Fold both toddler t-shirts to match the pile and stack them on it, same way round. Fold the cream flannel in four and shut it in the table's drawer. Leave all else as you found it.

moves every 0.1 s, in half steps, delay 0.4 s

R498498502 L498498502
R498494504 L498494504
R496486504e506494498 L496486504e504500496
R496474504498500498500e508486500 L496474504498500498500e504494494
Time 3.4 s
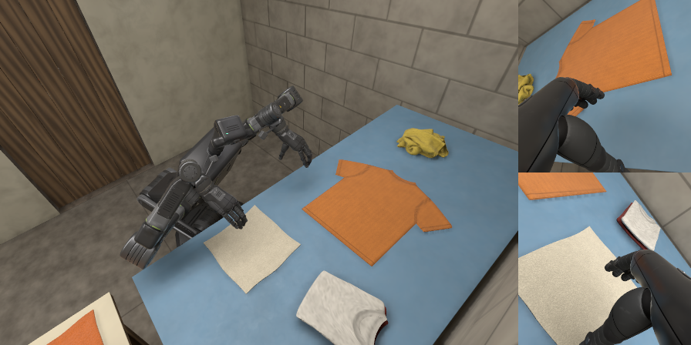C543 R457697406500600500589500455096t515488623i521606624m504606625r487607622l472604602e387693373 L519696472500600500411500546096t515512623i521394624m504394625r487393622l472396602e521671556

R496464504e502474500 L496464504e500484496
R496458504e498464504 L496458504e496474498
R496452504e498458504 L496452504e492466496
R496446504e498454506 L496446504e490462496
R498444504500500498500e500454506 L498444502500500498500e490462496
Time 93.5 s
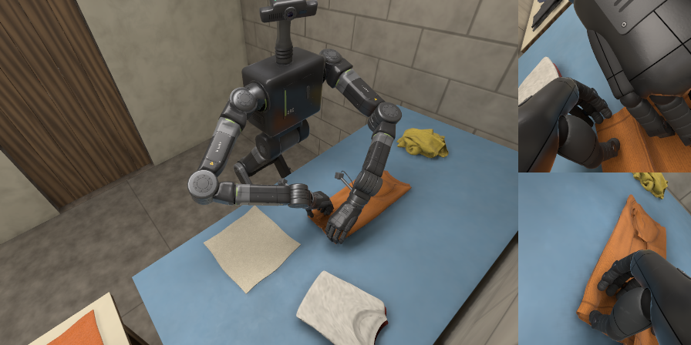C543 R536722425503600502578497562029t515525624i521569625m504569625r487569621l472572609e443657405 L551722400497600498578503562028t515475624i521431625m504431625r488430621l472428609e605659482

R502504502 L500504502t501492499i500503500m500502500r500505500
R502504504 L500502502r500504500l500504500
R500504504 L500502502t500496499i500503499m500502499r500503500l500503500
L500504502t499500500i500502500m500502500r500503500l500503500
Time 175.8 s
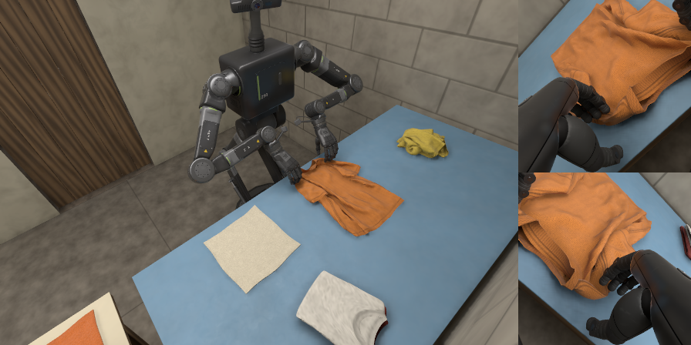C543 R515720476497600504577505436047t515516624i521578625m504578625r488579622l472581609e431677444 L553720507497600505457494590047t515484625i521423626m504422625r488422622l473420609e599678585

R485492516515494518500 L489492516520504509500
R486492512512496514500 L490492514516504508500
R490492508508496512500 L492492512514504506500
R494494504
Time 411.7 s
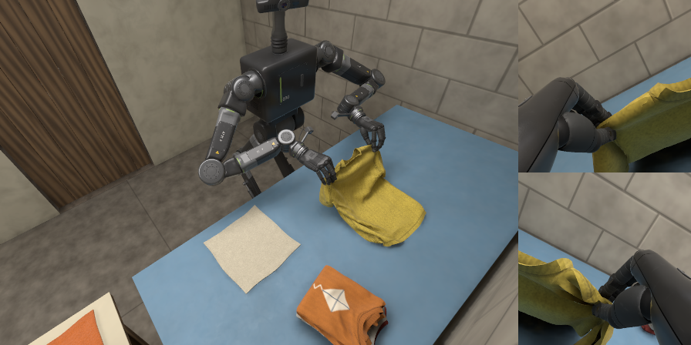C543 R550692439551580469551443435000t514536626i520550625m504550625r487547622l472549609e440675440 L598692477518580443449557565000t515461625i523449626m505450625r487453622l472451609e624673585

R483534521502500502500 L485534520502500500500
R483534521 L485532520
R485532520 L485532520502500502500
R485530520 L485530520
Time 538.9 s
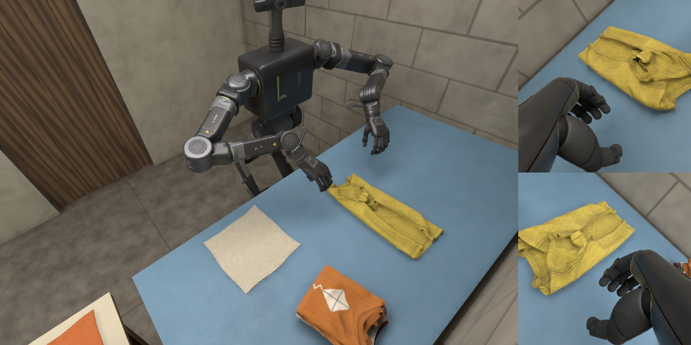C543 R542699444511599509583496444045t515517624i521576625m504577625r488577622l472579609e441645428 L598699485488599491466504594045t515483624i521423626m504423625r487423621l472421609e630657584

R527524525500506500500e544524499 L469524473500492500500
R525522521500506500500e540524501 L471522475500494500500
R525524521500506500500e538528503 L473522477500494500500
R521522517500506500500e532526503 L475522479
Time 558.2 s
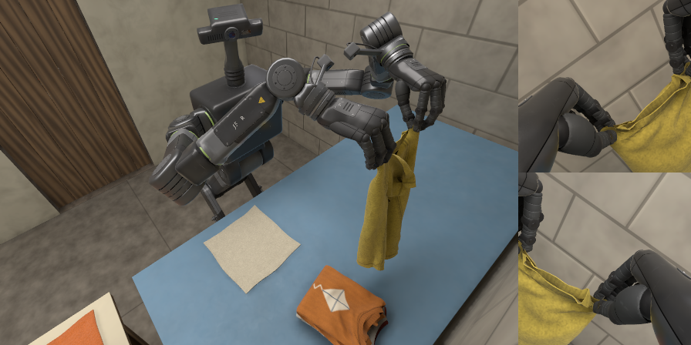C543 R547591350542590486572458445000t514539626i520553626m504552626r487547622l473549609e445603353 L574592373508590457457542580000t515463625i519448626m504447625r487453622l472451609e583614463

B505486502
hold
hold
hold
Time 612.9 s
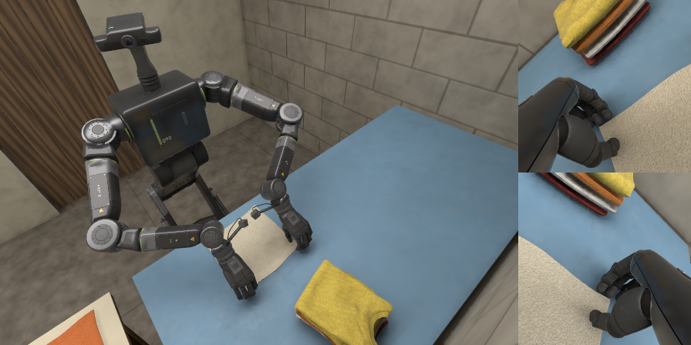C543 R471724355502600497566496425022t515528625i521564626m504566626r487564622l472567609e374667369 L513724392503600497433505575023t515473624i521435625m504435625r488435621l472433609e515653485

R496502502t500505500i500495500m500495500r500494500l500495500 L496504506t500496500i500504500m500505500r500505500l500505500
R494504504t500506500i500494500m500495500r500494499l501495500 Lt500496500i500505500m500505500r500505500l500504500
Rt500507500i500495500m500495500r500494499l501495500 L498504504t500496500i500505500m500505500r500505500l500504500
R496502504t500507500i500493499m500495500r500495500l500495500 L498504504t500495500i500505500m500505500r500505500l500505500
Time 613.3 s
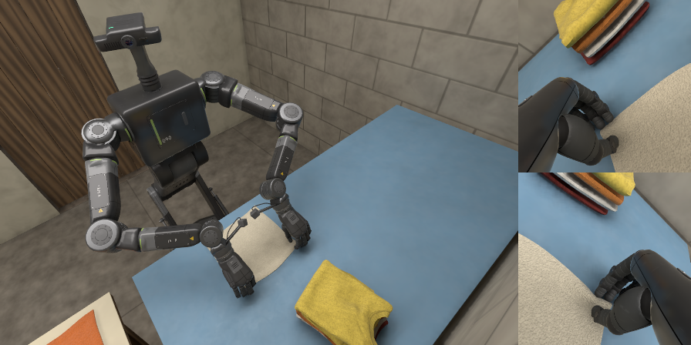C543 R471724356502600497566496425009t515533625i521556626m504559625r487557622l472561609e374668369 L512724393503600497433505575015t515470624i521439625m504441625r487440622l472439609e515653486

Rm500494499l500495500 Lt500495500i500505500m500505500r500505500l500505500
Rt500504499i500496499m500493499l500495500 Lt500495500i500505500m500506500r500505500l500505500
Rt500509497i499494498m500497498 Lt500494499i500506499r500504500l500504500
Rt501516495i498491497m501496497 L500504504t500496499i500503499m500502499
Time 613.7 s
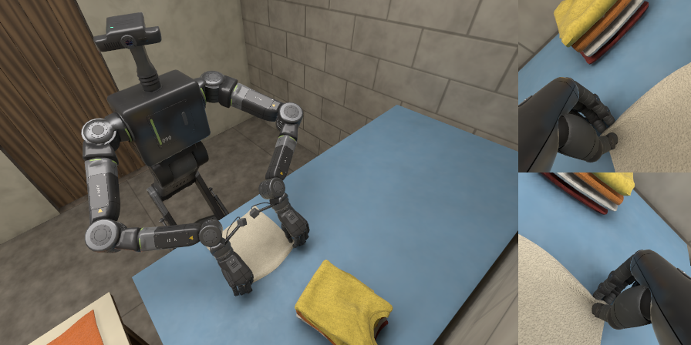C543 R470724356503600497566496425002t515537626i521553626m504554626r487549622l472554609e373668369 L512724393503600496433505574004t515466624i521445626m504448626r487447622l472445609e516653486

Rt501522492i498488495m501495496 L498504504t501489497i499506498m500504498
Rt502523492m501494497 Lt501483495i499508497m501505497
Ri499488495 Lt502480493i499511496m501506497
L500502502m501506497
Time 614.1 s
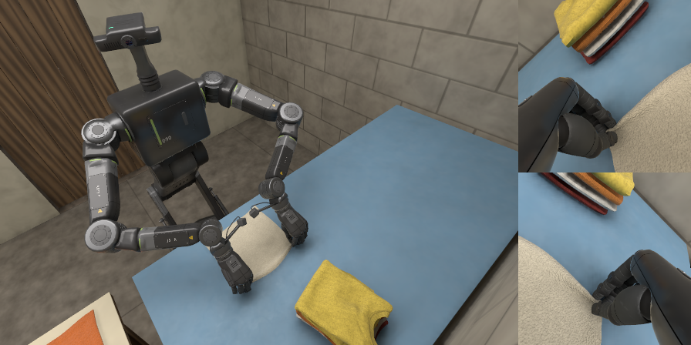C543 R470724356503600497566496425000t515537626i522552626m503552626r487547622l472549609e373668369 L512724393503600496433505574000t515465625i521449626m504451627r487452622l472450609e516653486

hold
hold
Lt501480493m501506497
hold
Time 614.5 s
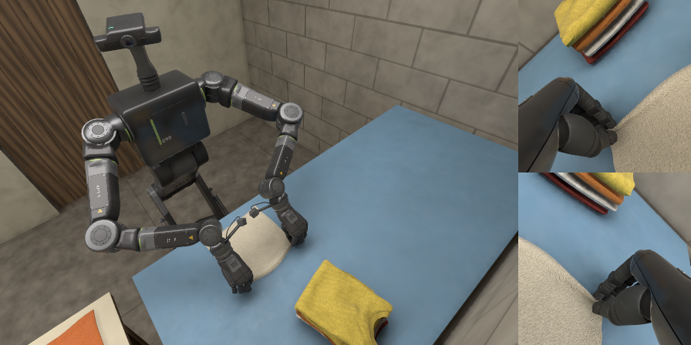C543 R470724356503600497566496425000t515538626i522553626m504553626r487547622l472549609e373668369 L512724393503600497433505574000t515464625i522450626m504451626r487453622l472451609e516653486

hold
R498498500 L498498502
R498492500 L498492502
R498486502 L498486504
R496480504 L496480504
R494476506498500498500 L494476504
R494474506 L494474506
R494474506498500498500 L494474508498500498500
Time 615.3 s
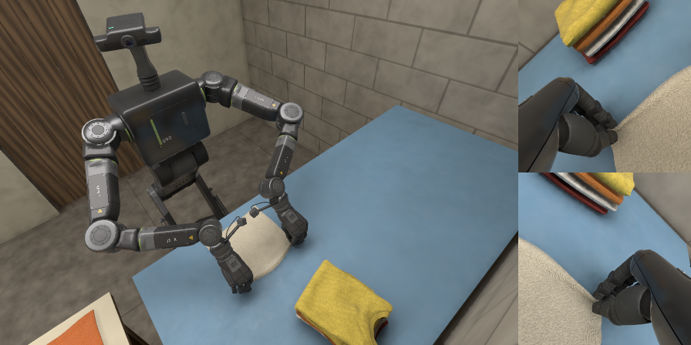C543 R470723356502600497566496425000t515538626i522553626m504553626r487547622l472549609e373667369 L512723393503600497433504574000t516464625i522450626m505451626r487453622l472451609e516653486

R492472508498500498500 L494474508
R490472510498500498500 L490472510498500496500
R488472512498500498500 L488470512496500496500
R485472516496500496500 L485470516496500496500
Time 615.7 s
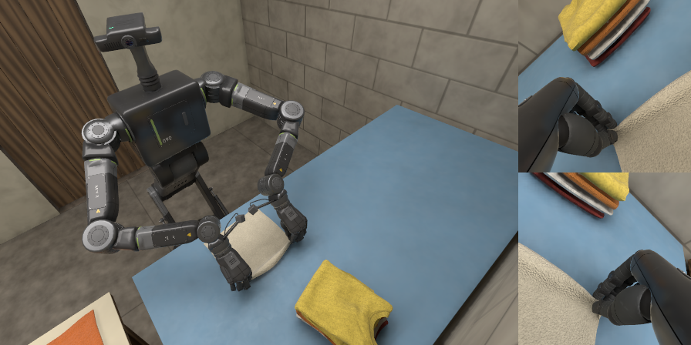C543 R469719357503600496566495425000t515538626i522553626m504553626r487547622l472549609e372666368 L511719394503600496433505574000t516464625i522450626m505451626r487453622l472451609e517651488

R483470519496500496500 L483472519496500496500
R481472521494500496500 L481472521496502496500
R479472523494500494500 L479472523494502494500e508488516
R477474527494500494500 L477472527494500494500
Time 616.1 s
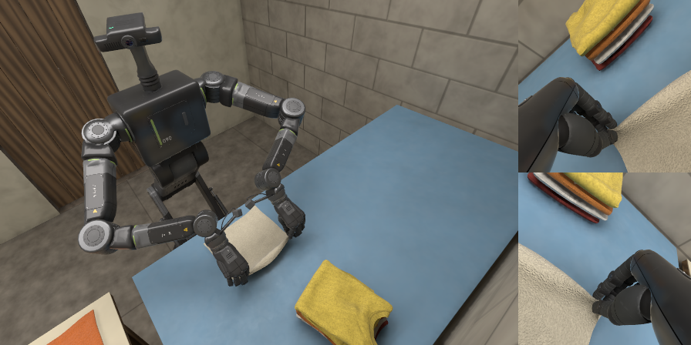C543 R468714359505600494566493425000t515539626i522553626m504553626r487547622l472549609e369665367 L509714396506600494434508574000t516464625i522450626m505451626r487453622l472451609e518649490

R475474529494500494500e478496495 L473474529492500494500
R473476531492500492500e478496497 L473476531492500494500
R469478533492500492500 L471478533492500492500
R469482535492500492500 L469482535492500492500
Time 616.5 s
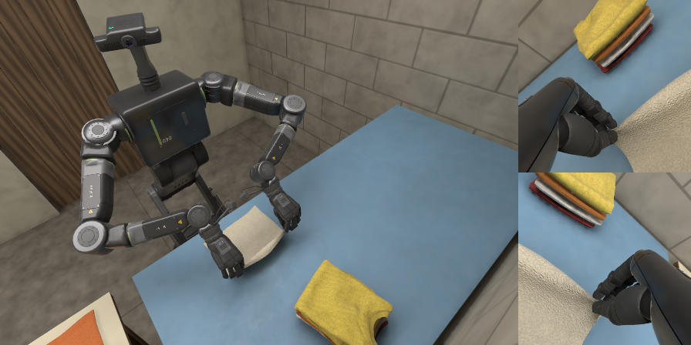C543 R464709363508599490566487426000t515539626i522553626m504553626r487547622l472549609e365665367 L506709400509599490434513574000t516464625i522450626m505451626r487453622l472451609e520647494

R467484535490500492500 L467486537492500490500
R465488537490500490500 L465488537492500490500
R465492539490500490500 L465490537490500490500
R465496539490500490500 L465494539490500492500e498512514
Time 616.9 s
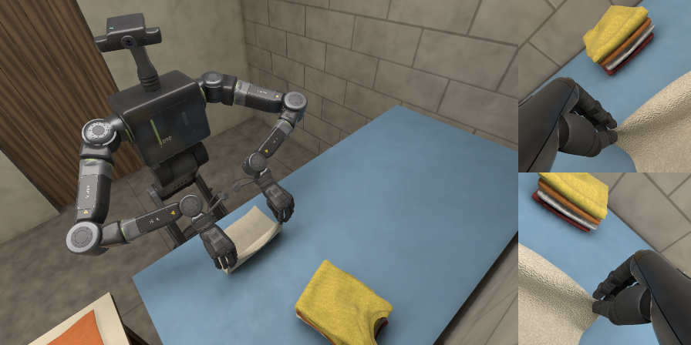C543 R459704369513598485565480427000t515539626i522553626m504553626r487547622l472549609e361665366 L501704406514598485435521573000t516464625i522450626m505451626r487453622l472451609e521648498

R465498539490500490500 L465498539490500492500e496514510
R465502537490500492500 L465502537490500492500e494518506
R467504535490500492500 L465506537492500490500
R469508535492500492500e482514511 L467508535492500490500
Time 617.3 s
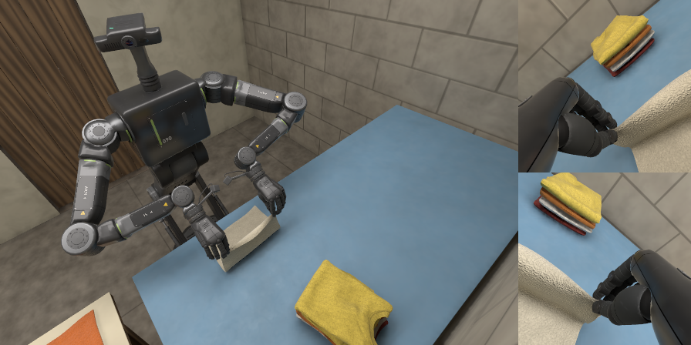C543 R452702376520596478563470428000t515539626i522553626m504553626r487547622l472549609e356668368 L494702413520596478437530572000t516463625i522450626m505451627r487453622l472451609e520651501

R469512535492500492500e482514513 L469512533492500492500
R471516533492500492500e482516513 L471514531492500492500
R473518529492500492500 L473516529492500492500
R477520527492500494500 L475520527494500494500
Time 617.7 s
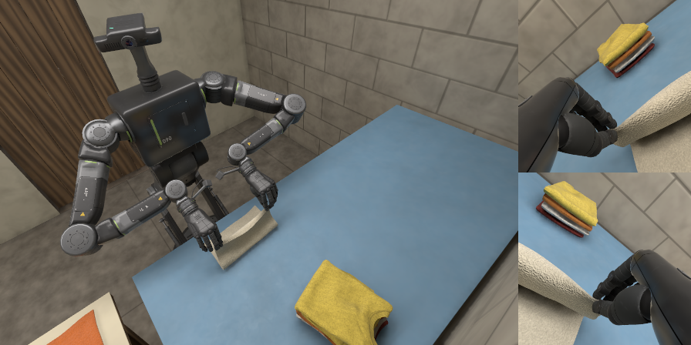C543 R446703383525592471561462431000t515539626i522553626m504553626r487547622l472549609e352672370 L488703420525593472439538569000t516463625i522449626m505451627r487453622l472451609e519655503

R479520525494500494500 L479522525494500494500
R481522523494500494500 L481522523494500494500
R483524519 L483524521t501481493
R486524514496500496500 L487524516496500496500
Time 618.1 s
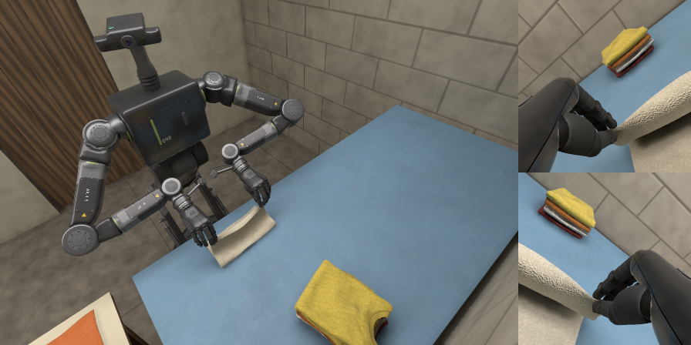C543 R441706389530589466559455433000t515539626i522553626m504553626r487547622l472549609e348675373 L483706426530589466441545567000t516463625i522449626m505451627r487453622l472451609e517661503

R488526512496500496500 L488524512496500496500e492516498
R490524510 L490524510e492514496
R490524510498500498500 L490522510498500498500e492514498
R492522508 L494524508
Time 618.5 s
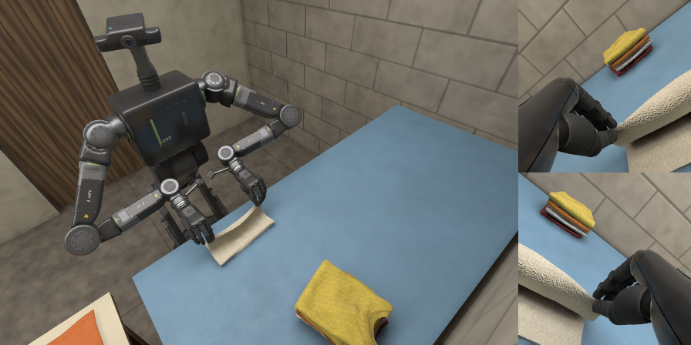C543 R437711393533587463557450435000t516539626i522553626m504553626r487547622l472549609e346678376 L479711430533587463442550565000t516463625i522449626m505451627r487453622l472451609e515666505

R494520506 L496522506498500498500
R498518504498500500500 L498520504
R498518502 L498518504
R500516502 L498516502
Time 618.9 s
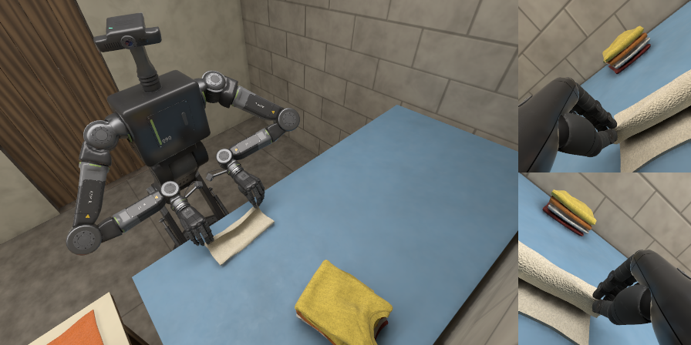C543 R435715395535585461556448436000t516539626i522553626m504553626r487547622l472549609e344681378 L477715432534586461443552564000t516463625i522449626m505451627r487453622l472451609e513668504

R500514500 L498512500
R500508500e502498498
Re502496496 L500502500
hold
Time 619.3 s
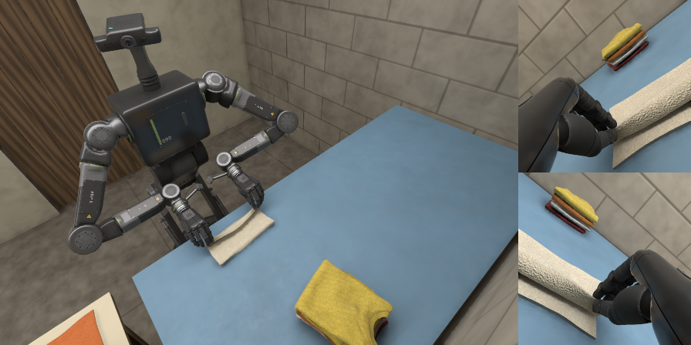C543 R435719396535585460556447437000t516539626i522554626m504553626r487547622l472549609e343682380 L477719433535585461444552564000t516463625i522449626m505451627r487453622l472451609e512670505

R500500500500500500500
hold
hold
hold
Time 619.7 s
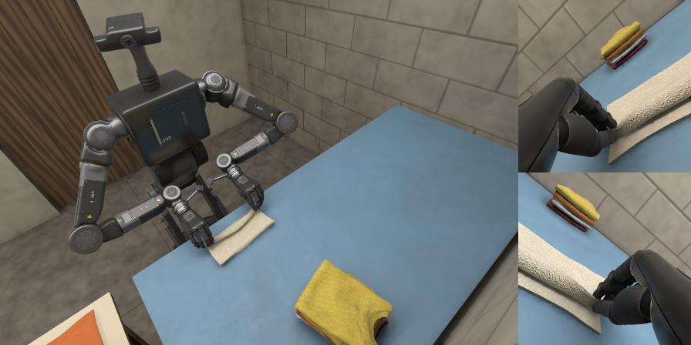C543 R435721396535585460556447437000t516539626i522554626m504553626r487547622l472549609e344682380 L476720433535585461444552564000t516463625i522449626m505451627r487453622l472451609e512671505

R502502498 L502500498
hold
hold
R500500500 L502500500
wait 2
R500500500504500502500 L500500498502500502500
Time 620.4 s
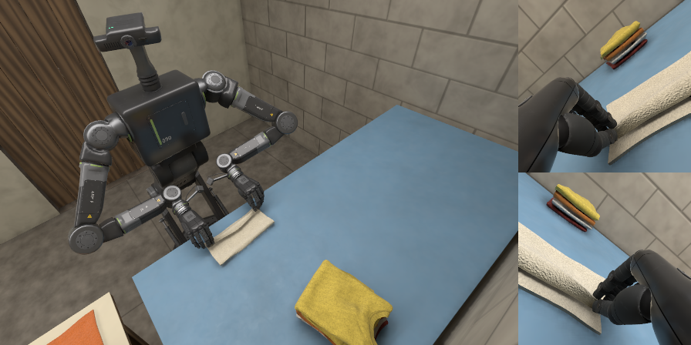C543 R435721395535585460556447437000t516539625i522554627m504553626r487547622l472549609e344682380 L477721433535585461444552564000t516463625i522449626m505451627r487453622l472451609e512671505

R500498500508500506500t501514495i499491497m500498498r500504500l499504501 L500500498506500506500t501487495i499505498m499502498r500496501l499496501
R502498498510500510500t500497498i499506500m500510499r499517501l497515502 L502498498510500510500t500502499i499490501m499488500r499483502l498486502
R502498498512500512500t499481499i499519500m500521499r500526501l499526501 L502498500514500512500t499517499i499478500m499478499r500473500l499474501e510482498
R502498498514500514500t500477499i499522499m500518500r500525500 L502498498514500514500t500521500i500474500m500476500r500475499
R502496500516500515500t500478500i500519499m500515500r501515499 L502498498514500516500i500480497m500485499l501488499
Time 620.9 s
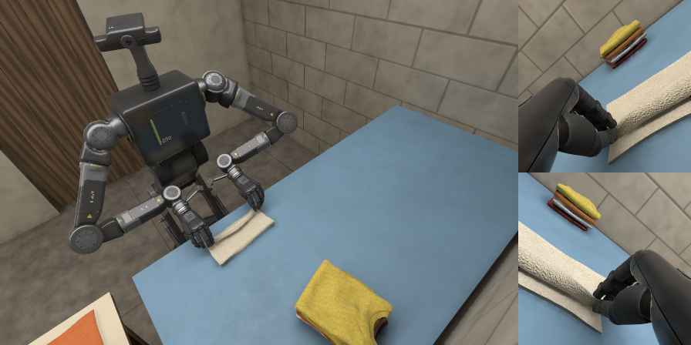C543 R435721396533587463558451435000t516539625i522554627m504554626r487549622l472551610e344681379 L477721433533587463442549565000t516463625i522449626m504450626r487451622l471449610e512670505

R502496500516500515500t500490500i500509499l502507498 L502500500516500515500t500508500i500491498m500491499l502492498
R502496500516500513500t500497500i500503500l502505499 L502498498514500514500l502495499
R502496498512500512500l501504499 L500498498512500512500
R500498500510500508500t500501500i500499500 L500498498510500508500
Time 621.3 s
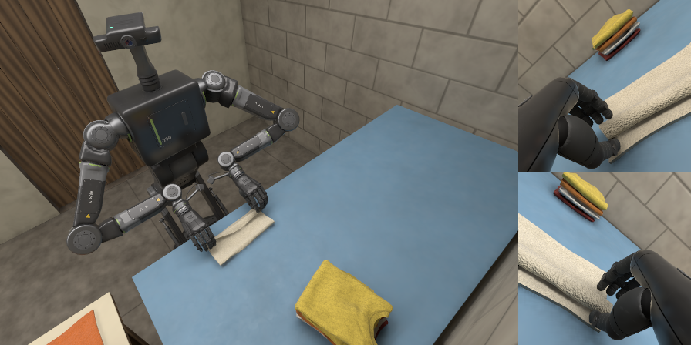C543 R435721396526592471561461431041t515519624i521575626m504574626r487576622l471575611e345680378 L477721433526592471439539569040t515481625i521425626m504427626r487424622l471425610e514667505

R500498502 L500498500506500506500
R500498500502500502500
hold
hold
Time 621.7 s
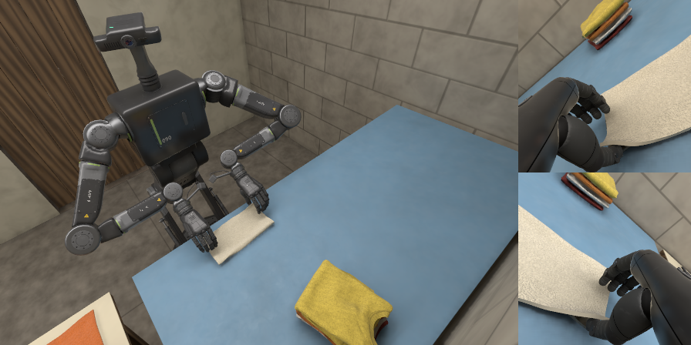C543 R435721396518596480564473428047t515516624i521578626m504577625r487577622l472580609e346678376 L477721433518596480436527572046t515484624i521423625m504422625r487423622l473420609e515665505

hold
R498500504502500502500e504496494 L496500502502500502500
R494500506506500506500 L494500506504500504500
R492500508508500508500 L492500508508500506500
R490500510508500510500 L492500510510500508500e504492496
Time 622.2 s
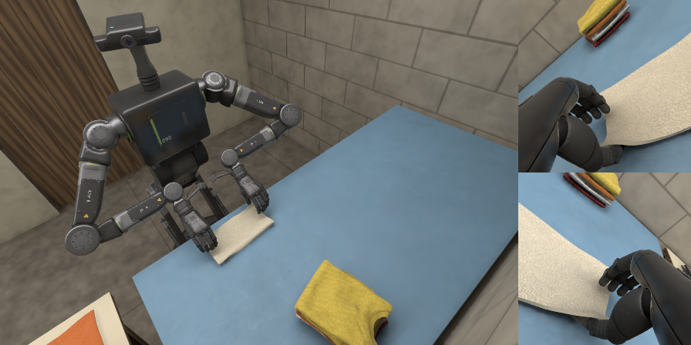C543 R435721396517597481564474428046t515516624i521577626m504577625r487577622l472580609e346678376 L476721433517597480436526572046t515484624i521423625m504422625r487423622l473420609e515664506

R488502512510500510500 L488500512510500510500e504490494
R488502512512500510500 L488500512512500510500
R488500512512500512500 L488500514512500512500
R486500514514500514500 L486500514514500512500
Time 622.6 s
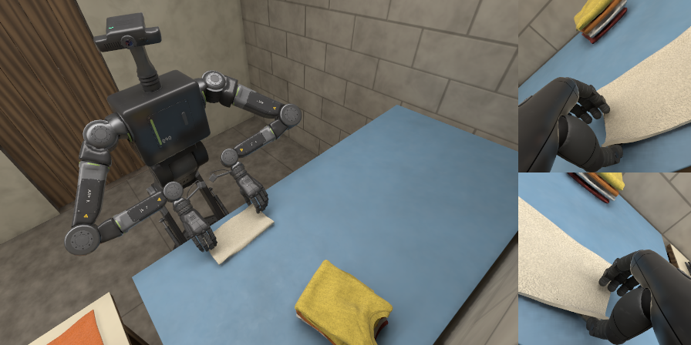C543 R433721398513598485565480427046t515516624i521577626m504577625r487577622l472580609e347677375 L475721434513598485435520573046t515484624i521423625m504422625r487423622l473420609e516664505

R485500516514500514500 L485500516514500514500
R485498518514500514500 L483498519514500514500
R483498521512500512500 L483498521514500512500
R481498523512500512500 L481498521514500512500
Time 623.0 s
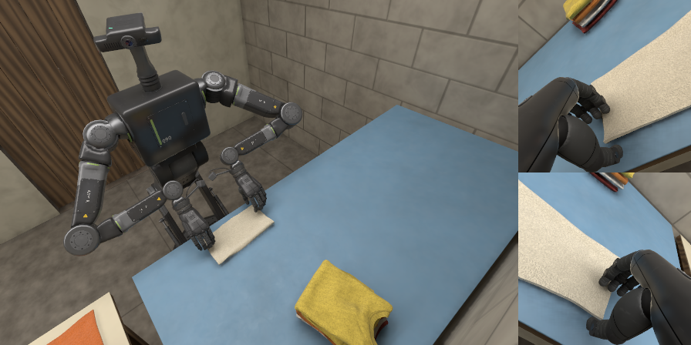C543 R431722401505600494566492425046t515516624i521577626m504577625r487577622l472580609e348677375 L472722438506600494434509574046t515484624i521423625m504422625r487423622l473420609e516662505

R481498523514500512500 L481498521512500512500
R483498521514498514500 L481498521512500512500
R486498514512500512500 L485498516512500512500
R488496510510500510500e506492494 L490496512512500512500
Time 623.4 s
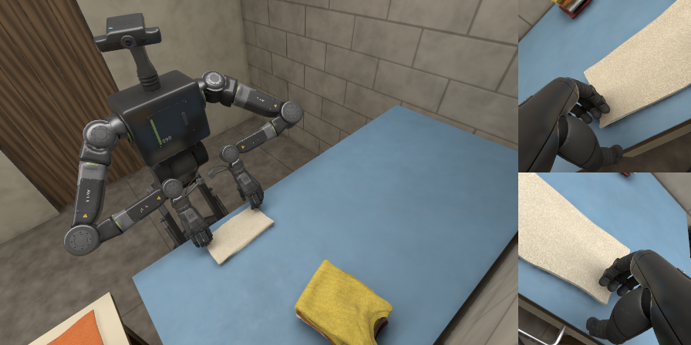C543 R427722405497600503566504425046t515516624i521577626m504577625r487577622l472580609e348677375 L469722442498600503434496575046t515484624i521423625m504422625r487423622l473420609e517662505

R490492506508500508500 L494492508508500508500
R492488502506500506500 L498490508506500504500
R492484500504500504500 L500484508504500504500
R492480498502500504500 L502478510504500504500
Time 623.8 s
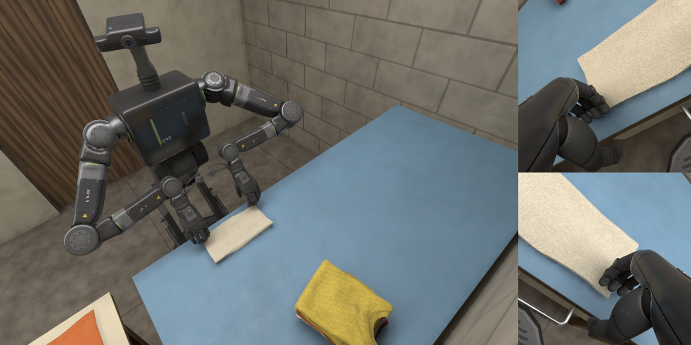C543 R424722409490599512566516426046t515516624i521577626m504577625r487577622l472580609e348676374 L465721445490599512434484574046t515484624i521423625m504422625r487423622l473420609e517661506

R490476496502500504500 L502476510e508480504
R492476496504500502500 L504476508504500502500
R492476494504500502500 L504476508
R494476496 L506476506502500502500
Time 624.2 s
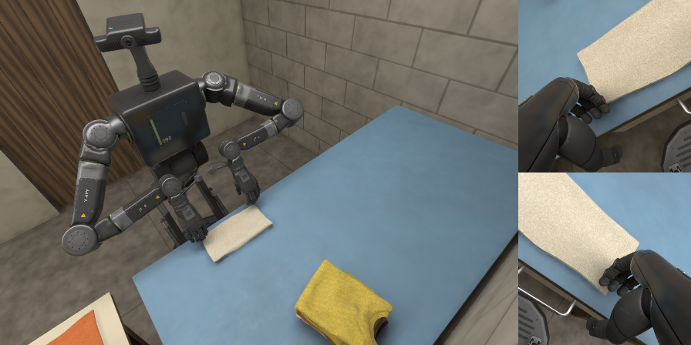C543 R422719409486598515565520427046t515516624i521577626m504577625r487577622l472580609e349675373 L465719447487598515435480573046t515484624i521423625m504422625r487423622l473420609e518659507

R494478496502500502500 L504478506502500502500
R496482498 L504482504502500502500
R498490498 L502490502
R498496500500500502500
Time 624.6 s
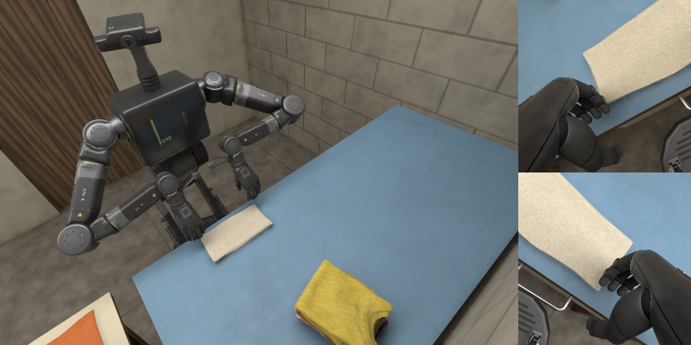C543 R420714408485597517565523428046t515516624i521577626m504577625r487577622l472580609e348672372 L466714449486597517435478573046t515484624i521423625m504422625r487423622l473420609e519656507

R500498500 L500498500
R500498500
hold
hold
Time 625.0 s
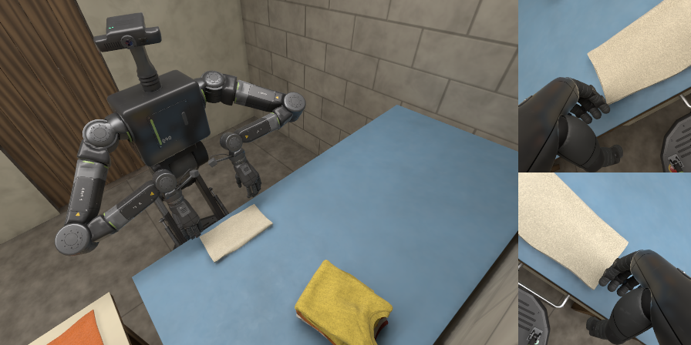C543 R420712408484597518565524428046t515516624i521577626m504577625r487577622l472580609e348671371 L466712449485597518435477573046t515484624i521423625m504422625r487423622l473420609e520654508

R506496500500494498500t500503500i500497500m500497500r500497500l500497500 L506498504
R514492498500488498500t500505500i500494500m500495500r500494500l500495500 L512496510498502502500
R520488495498482496500t500505500i500494500m500495500l500495500 L516494513498504502500
R524486495498480496500t500505500i500495500m500495500r500495500l500495500 L520494515498506500500
R526484495498476496500t500504500m500496500l500496500 L522494515496506500500
